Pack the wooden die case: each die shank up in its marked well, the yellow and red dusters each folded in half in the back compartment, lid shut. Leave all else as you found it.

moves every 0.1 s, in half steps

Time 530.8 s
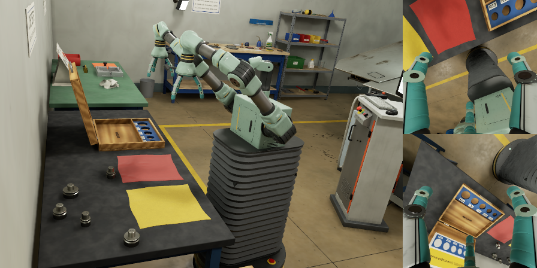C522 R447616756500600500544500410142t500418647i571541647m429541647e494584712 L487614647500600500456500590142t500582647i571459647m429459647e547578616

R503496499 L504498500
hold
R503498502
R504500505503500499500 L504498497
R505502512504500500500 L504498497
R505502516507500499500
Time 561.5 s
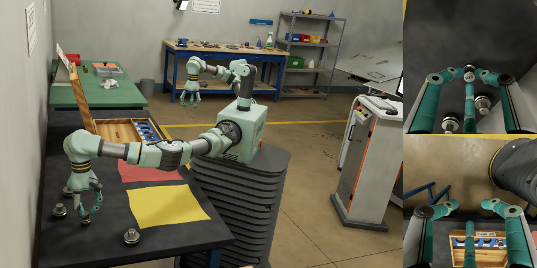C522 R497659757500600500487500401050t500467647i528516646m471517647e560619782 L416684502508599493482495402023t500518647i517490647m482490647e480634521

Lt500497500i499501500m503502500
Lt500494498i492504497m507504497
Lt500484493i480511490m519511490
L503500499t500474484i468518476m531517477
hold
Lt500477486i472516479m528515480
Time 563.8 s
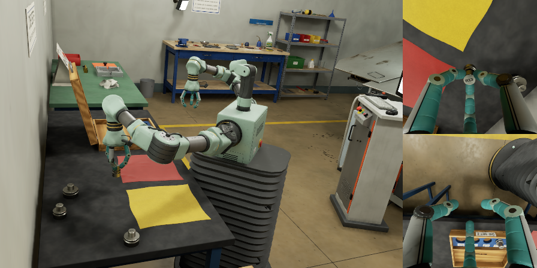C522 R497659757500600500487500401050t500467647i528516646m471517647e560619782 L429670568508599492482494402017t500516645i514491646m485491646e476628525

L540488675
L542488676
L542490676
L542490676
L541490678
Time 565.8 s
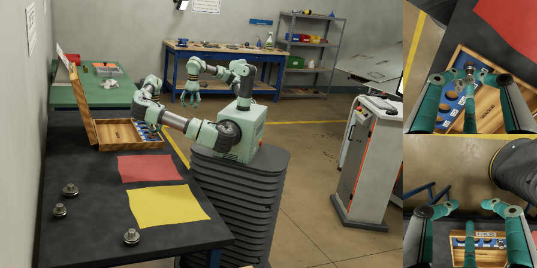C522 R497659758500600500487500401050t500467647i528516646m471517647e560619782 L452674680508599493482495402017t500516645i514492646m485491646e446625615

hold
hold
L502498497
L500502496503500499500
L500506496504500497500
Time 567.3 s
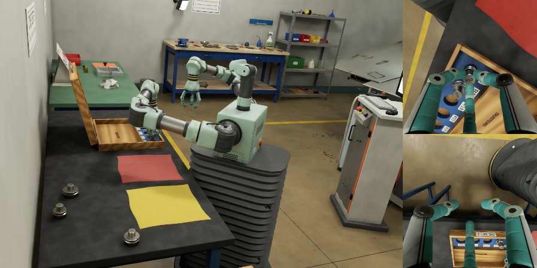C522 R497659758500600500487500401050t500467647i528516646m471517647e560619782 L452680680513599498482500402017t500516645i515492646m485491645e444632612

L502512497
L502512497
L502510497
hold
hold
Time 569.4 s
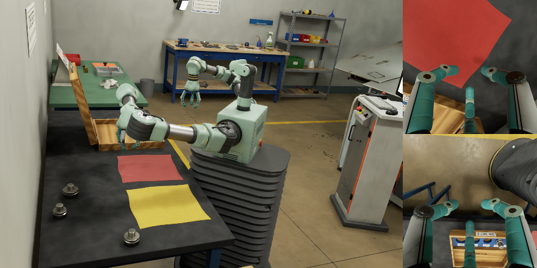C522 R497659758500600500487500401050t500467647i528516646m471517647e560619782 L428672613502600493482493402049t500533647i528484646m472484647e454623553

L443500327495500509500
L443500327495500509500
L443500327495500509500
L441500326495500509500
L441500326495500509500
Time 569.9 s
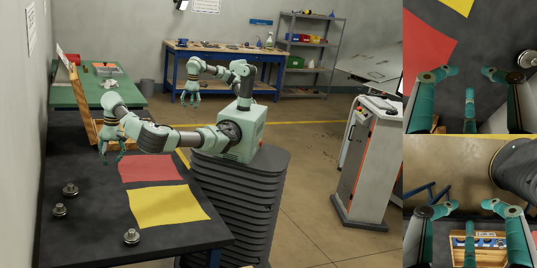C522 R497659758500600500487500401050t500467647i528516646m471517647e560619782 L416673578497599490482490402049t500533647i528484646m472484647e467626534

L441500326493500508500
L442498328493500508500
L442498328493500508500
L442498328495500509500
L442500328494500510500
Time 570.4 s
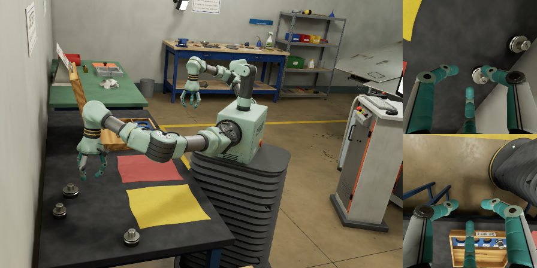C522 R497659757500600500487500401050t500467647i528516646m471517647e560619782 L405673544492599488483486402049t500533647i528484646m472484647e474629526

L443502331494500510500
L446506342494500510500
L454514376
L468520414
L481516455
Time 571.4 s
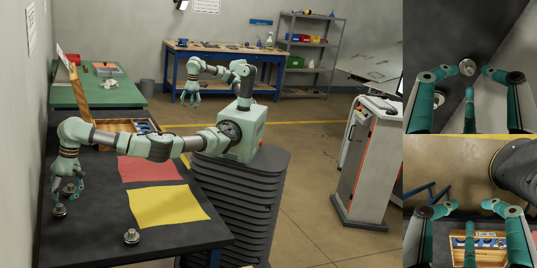C522 R497659757500600500487500401050t500467647i528516646m471517647e560619782 L393677512487598484484482403049t500533647i528484646m472484647e471630529

hold
hold
L504496505
L503496506
hold
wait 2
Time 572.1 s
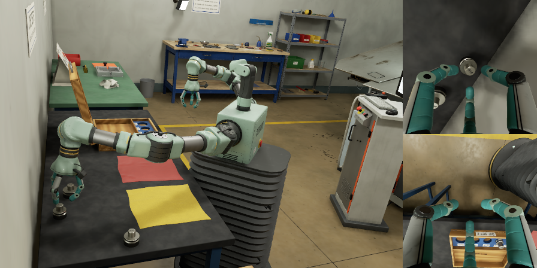C522 R497659757500600500487500401050t500467647i528516646m471517647e560619782 L393677512487598484484482403049t500533647i528484646m472484647e471630529

hold
L503504499t500497500i497501500m503502500
L501514498t500496499i495503499m505503498
L500530496t500486496i483510494m518510493
L498538495t500497499i496502499m505503499
L497536494t500488496i486508494m515508494
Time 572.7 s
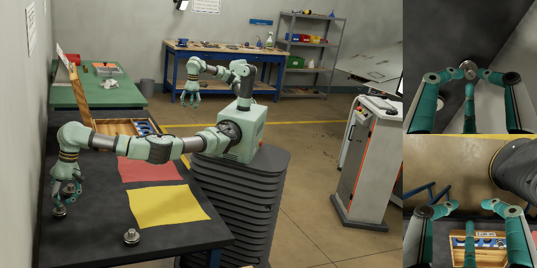C522 R497659757500600500487500401050t500467647i528516646m471517647e560619782 L393682512487598484484482403027t500524644i518490644m483490644e471632529

L497528496t500505502i507496503m493496503
Lm493496503
Lm489494505
L503500499m494497502
Lt500501501m498499501
hold
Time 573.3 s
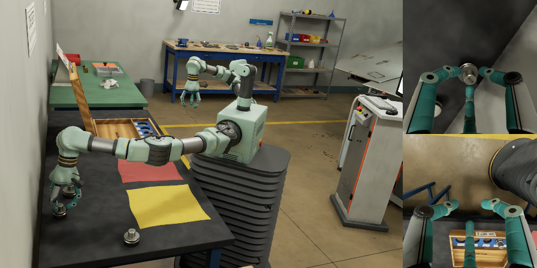C522 R497659757500600500487500401050t500467647i528516646m471517647e560619782 L392685511487598484484482403040t500528646i524486646m475486647e470634529

hold
L503496502t500492500i493504501m508504500
Lt500487500i490506501m511506500
Li490506500
Lt500492497i488507495m511507495
Lt500484491i477513486m521512487
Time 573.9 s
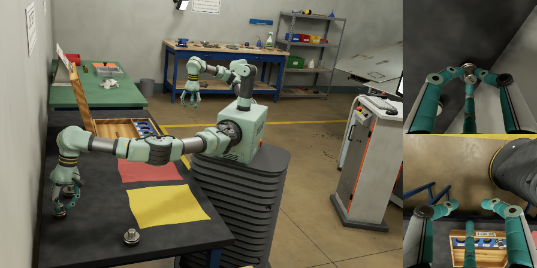C522 R497659758500600500487500401050t500467647i528516646m471517647e560619782 L393685511487598484484482403025t500519648i520489648m483490648e470634529

Lt500482490i475514484m523513485
Lt500481490i473515483m523513485
Lt500478487i468518477m528516480
Lt500476486i466519475m529517478
Li465519474m530518477
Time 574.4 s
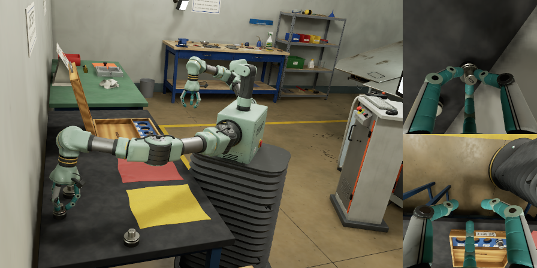C522 R497659757500600500487500401050t500467647i528516646m471517647e560619782 L393685511487598484484482403022t500517646i520489648m485490646e470634529

Lt500476485i464520472m530519476
Lt500475485m531519476
L502484501i463520471m531519475
L503462502t500475484i462520470m532520474
L510430519499502502500e506466501
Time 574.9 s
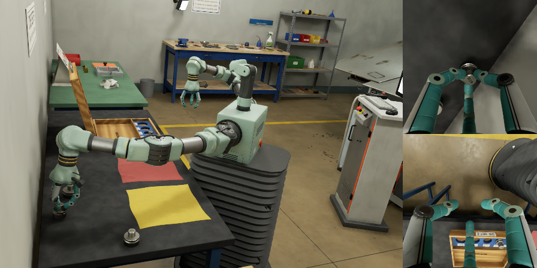C522 R497659757500600500487500401050t500467647i528516646m471517647e560619782 L393684511488598484484482403017t500516645i514493645m486489646e470633529

L518398546499506502500t500475484i471516478m530522474
L530388585499512502500
L540408621499518502500t500474484i470516477m531523473
L546442647500524500500
L549472662500526500500m531524473
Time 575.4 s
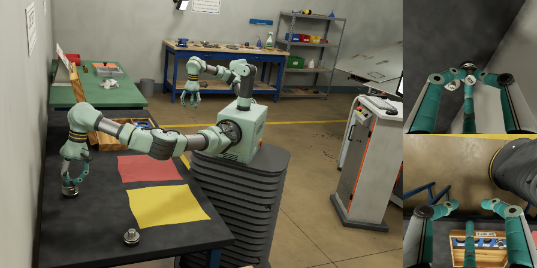C522 R497659757500600500487500401050t500467647i528516646m471517647e560619782 L397667528485598485476481405017t500516645i514493645m486489646e474627527

L548486669501526498500
L549492671501526498500
L551494672501526498500
L550494674503526499500i470515478m530524473e468480537
L550494674503526499500
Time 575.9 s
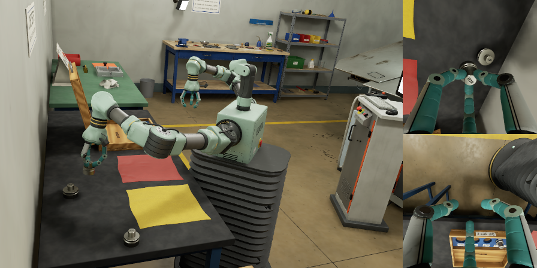C522 R497659757500600500487500401050t500467647i528516646m471517647e560619782 L406666561483598487459481411017t500516645i514492645m486490646e472625529

L548494673502526501500
L551494672500526500500i471515478m530525472
L549496671500528500500
L549494671501528498500
L549494671503526499500
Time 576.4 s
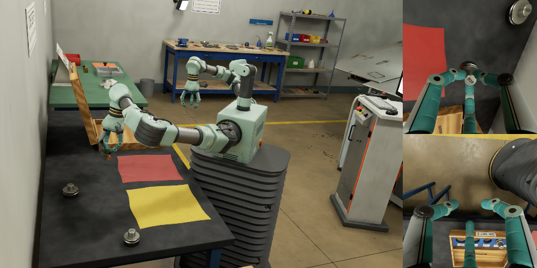C522 R497659757500600500487500401050t500467647i528516646m471517647e560619782 L414666595481598490443481420017t500516645i513492645m485491646e462620542

L549494671503526499500
L549494671503526499500
L548494669503526499500t500474483i473516479m530524472
L550494670501526498500e455480638
L548494669500526500500e463482644
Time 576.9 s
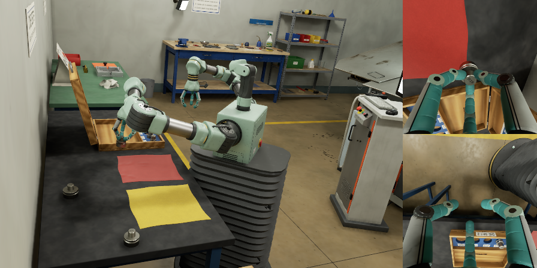C522 R497659758500600500487500401050t500467647i528516646m471517647e560619782 L423666630480598495430482431017t500516645i513492645m485492646e451616565

L548494669500526500500t500473483m531525471e471484646
L548494669502526501500e480490651
L548494669502526501500t499472482m532525470e490492654
L548494669502526501500e499494658
L548494669502526501500t499473483i474517481m532524471
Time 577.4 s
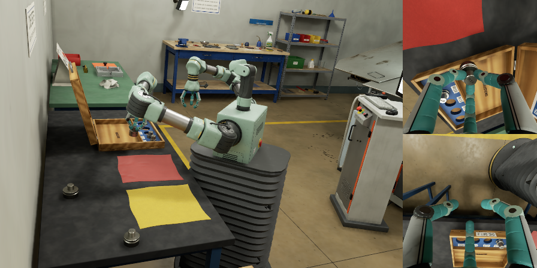C522 R497659758500600500487500401050t500467647i528516646m471517647e560619782 L431666664479598498419482445017t500517645i513491644m484492646e447613595

L547494666502526501500
L547496666502526501500
L546504660502528501500
L543518652502526501500t499473483i475516481m531524471
L537534623502522501500t499474483i476516482m531524472
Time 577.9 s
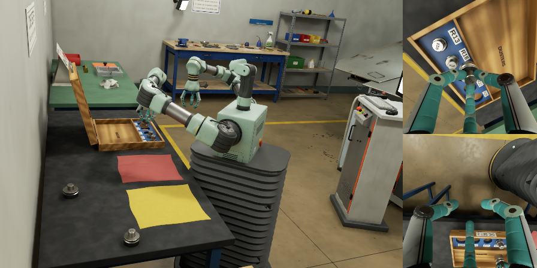C522 R497659758500600500487500401050t500467647i528516646m471517647e560619782 L440666698479598502410482460017t500517645i513492645m484492646e452614626

L524544580
L513540539
L504526509t499473483i477516483m531524471
Lt499472482m532524470
hold
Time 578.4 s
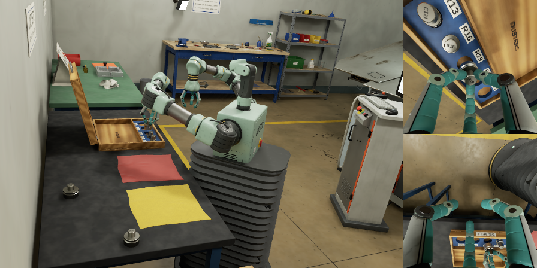C522 R497659758500600500487500401050t500467647i528516646m471517647e560619782 L442674709479598503408482465017t500517645i513492645m484492646e455619636

Lt499473483
hold
hold
hold
L500494496t499473483i478515484
L500494491t499473483
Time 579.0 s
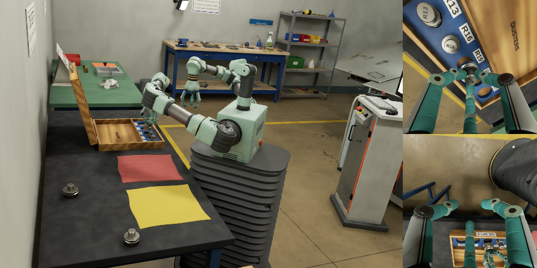C522 R497659758500600500487500401050t500467647i528516646m471517647e560619782 L442674709479598504408482465017t500517645i513492645m484492646e455619636

Lt499473483
Lt499473483
Lt499473483i479515485
Lt499473482m532524469
Lt498473482
Lt498473482
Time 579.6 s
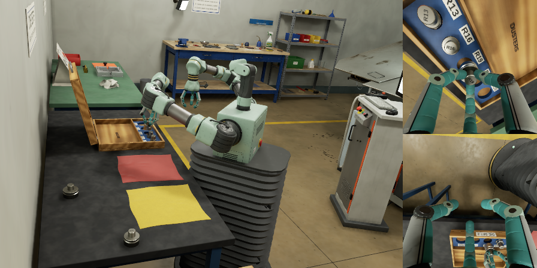C522 R497659758500600500487500401050t500467647i528516646m471517647e560619782 L442674708479598504408482465017t500517645i513492645m484492646e454619635

L501502498497500494500t498472482m533525468
L500514500491500483500t498471481i478516485m534525467
L499520502488500480500t498471481
L499516502t498471481
Lt498472482m533525468
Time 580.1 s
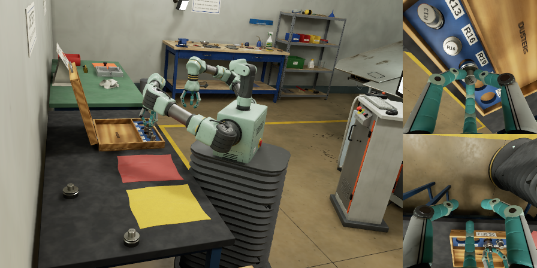C522 R497659758500600500487500401050t500467647i528516646m471517647e560619782 L442677709488599498407489466017t500517645i513492645m485492646e456621639

L502498497499500497500t498472482i479516485m532525469
Lt498472482
Lt498472482i480515485m532525468
L502496497t498472482i480515486m533525468
L504500497t498472482
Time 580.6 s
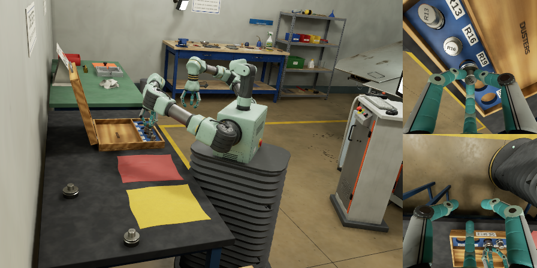C522 R497659758500600500487500401050t500467647i528516646m471517647e560619782 L442677708489599498407489466017t500517645i514493645m485492646e456621639

L505504496t498472482
L506508494t498472482i481515486
L503508495t498472482
L503510495t498472482i481515487
L502510497t498472482
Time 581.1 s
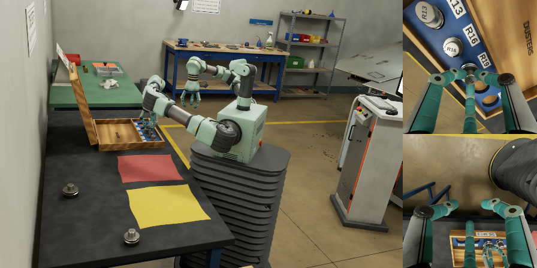C522 R497659758500600500487500401050t500467647i528516646m471517647e560619782 L443680708489599498406489466017t500517645i514493645m485492646e455622639

L502510497t498472482
L502510497t498472482
L502510497t498472482i482514487
L502510497t498472482m532525468
Lt498472482
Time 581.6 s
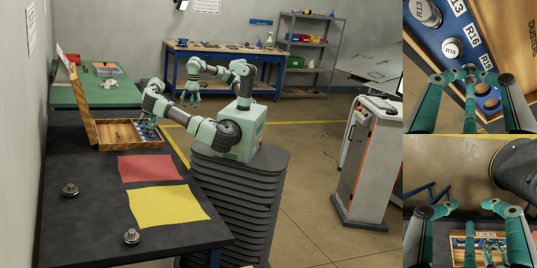C522 R497659758500600500487500401050t500467647i528516646m471517647e560619782 L443683708489599498407489466017t500517645i514493645m485492645e455624638

Lt498472482i482514488
Lt498472482
Lt498472481i482515487
Lt498472482
Lt498472481m533525467
L502500497t499484492i490508495m519514487
L502498497t500499500i499500500m501500500
L503484495t500501500i501499500m499499500
L502462492t500502500i502499500m498499500
L493442467500496500500t500503499i503498499m498499499
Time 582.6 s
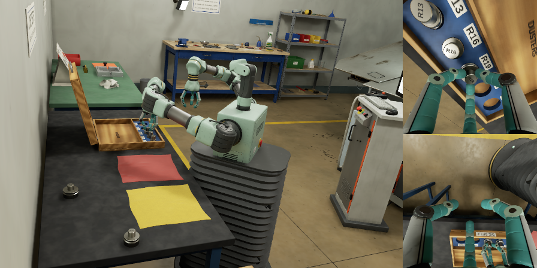C522 R497659758500600500487500401050t500467647i528516646m471517647e560619782 L443682708489599498407489466022t500520646i515492646m482491646e455624638

L480432425501486498500t500508500i509495500m493496500
L464442379501478498500t500517501i516490501m486491501
L451464349502472497500t500516501i516490501m486491501
L446482333500470496500
L444494329500468496500
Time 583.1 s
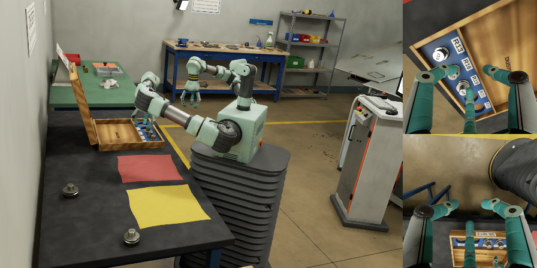C522 R497659758500600500487500401050t500467647i528516646m471517647e560619782 L436672687490600498412491454057t500537646i531482646m469482647e448617618

L444498329500468496500m498498500
L446498330500468496500t500501500e482516348
L445498327500468496500
L445500327500468496500m499500500
L443500327501470498500
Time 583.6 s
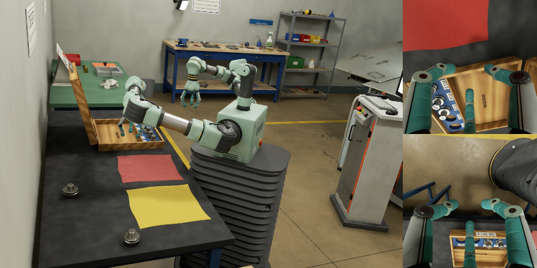C522 R497659758500600500487500401050t500467647i528516646m471517647e560619782 L425672653494600497424493435061t500539646i533481646m467481647e445619586

L445500327501470498500
L444498329501470498500
L446500330502468497500
L444500329502468497500
L445500327501468498500
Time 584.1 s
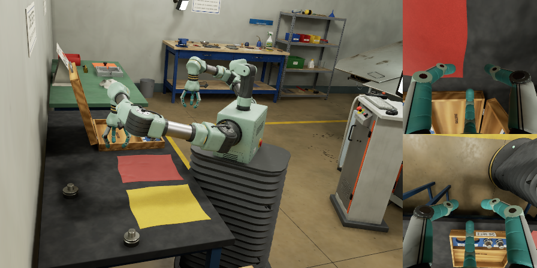C522 R497659758500600500487500401050t500467647i528516646m471517647e560619782 L414672619496600498439496421062t500539646i533481646m466481647e451622559

L445500327501470498500
L444500329501470498500
L444498329501470498500
L446498330501468498500
L446498330501468498500
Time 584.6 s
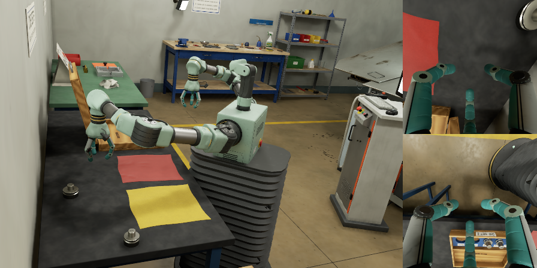C522 R497659758500600500487500401050t500467647i528516646m471517647e560619782 L403673585499600498457498410062t500539646i533481646m466481647e460624543

L446498330501468498500
L446502333501468498500
L448504338503466499500
L456512361502472501500
L468520397500480500500
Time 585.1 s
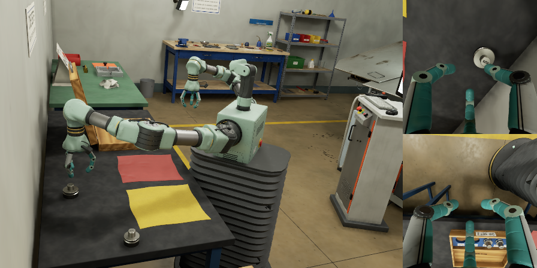C522 R497659757500600500487500401050t500467647i528516646m471517647e560619782 L392674552500600501478501402062t500539646i533481646m466481647e461625541

L482520437
L492514473
L499504490
L503500499499500502500
hold
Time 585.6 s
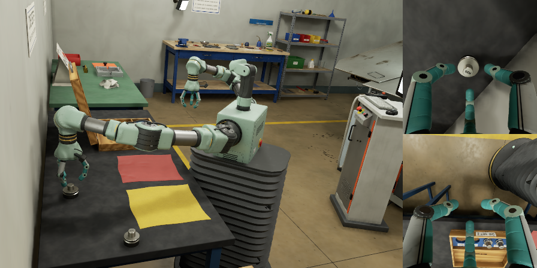C522 R497659757500600500487500401050t500467647i528516646m471517647e560619782 L390677544501600500483500402062t500539646i533481646m466481647e460627542

hold
L502496501
hold
hold
L504506505t500496500i497502500m504502500
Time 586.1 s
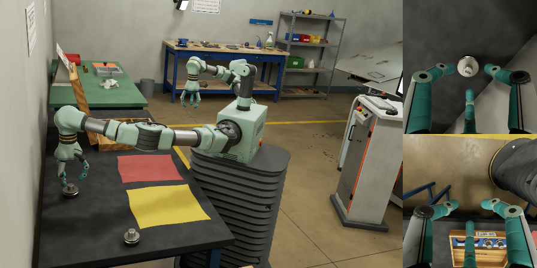C522 R497659757500600500487500401050t500467647i528516646m471517647e560619782 L390677544500600500483500402062t500539646i533481646m466481647e460627542

L506516506t500488500i490506500m510506500
L506530506m510506500
L504538505t500488500i490506500m511506500
L504538505t500488500i490506500m511506500
L503530502t500488500i490506500m511506500
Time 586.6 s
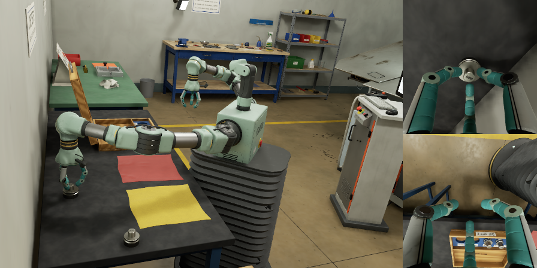C522 R497659757500600500487500401050t500467647i528516646m471517647e560619782 L390684545500600500483500402029t500521647i520488647m480489647e460630540

L503516502t500497499i496503498m505503498
Lt500488494i483510491m517510491
Lt500482490i477513485m525514484
Lt500481490i477513485m525514483
Li477513485m525514483
Lt500482490
Li476513485m525515483
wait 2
L504492500
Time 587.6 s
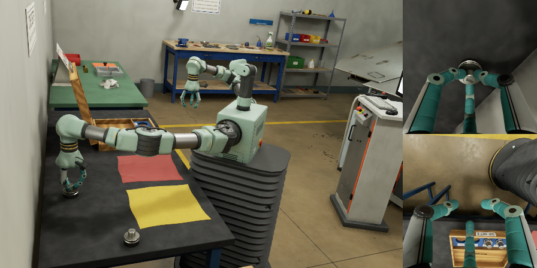C522 R497659757500600500487500401050t500467647i528516646m471517647e560619782 L390685545500600500482500402017t500516645i515492645m485491645e461631540

L504472505
L506448515500504500500
L510424551499518502500t500479488i473514481m529516479
L518412595499534502500t500476485i470516477m532518475
L526418638499546502500t500474483i468517473m535519471
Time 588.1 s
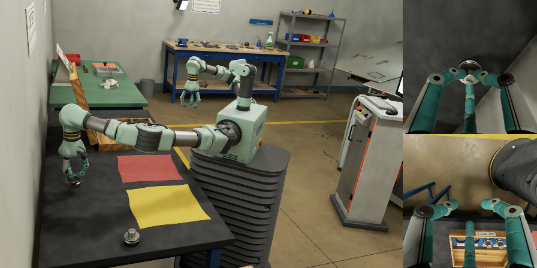C522 R497659757500600500487500401050t500467647i528516646m471517647e560619782 L391676553500600500472500404017t500516645i514492645m485492645e461627541

L531434662500554500500
L532452673500558500500
L534462674501558498500i468517474
L533464676500558500500
L533464676500558500500
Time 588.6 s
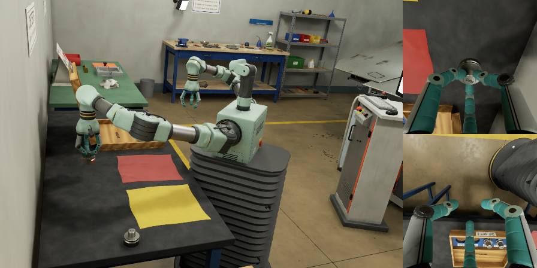C522 R497659757500600500487500401050t500467647i528516646m471517647e560619782 L396667587500600500438500422017t500516644i514492645m485491645e457621549

L534464677502558501500
L534464674502558501500
L533468672501560498500
L530474661500560500500
L526490626500546500500
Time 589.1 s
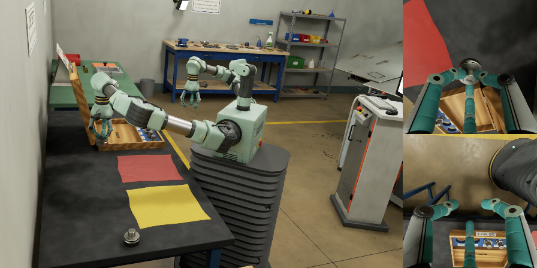C522 R497659758500600500487500401050t500467647i528516646m471517647e560619782 L401662621500600499412500453017t500516644i514492645m485491645e450615569

L519504589
L511508545
L506504517
hold
hold
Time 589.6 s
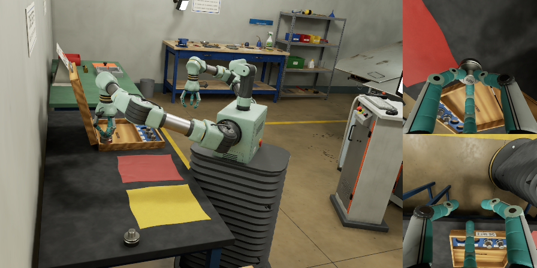C522 R497659758500600500487500401050t500467647i528516646m471517647e560619782 L403664630500600500408500460017t500516644i514492645m485491645e448615576

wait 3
L503494499
hold
L504494500
hold
Lt500475485i467517473m534520471
hold
hold
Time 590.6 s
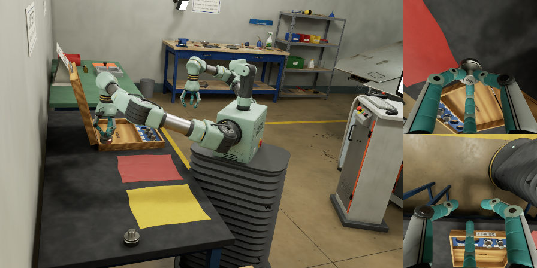C522 R497659758500600500487500401050t500467647i528516646m471517647e560619782 L403664630500600500408500460017t500516645i514492645m485492645e448616576

B501496496
B504485485
L503494502 B507469470
B509455456
B511446447
